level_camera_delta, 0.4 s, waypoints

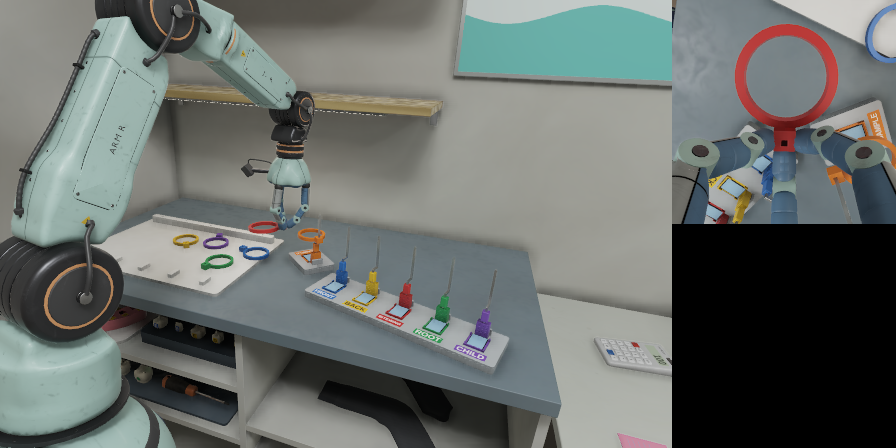R -98 334 886, -4 100 -5, 44 7 89, 7, tips 0 -15 146, 13 8 146, -4 3 145. Base. Camera 487, 1 35 94, 100 -4 0

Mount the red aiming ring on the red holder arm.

R628478460501449504493t500511494i487488491m509495494
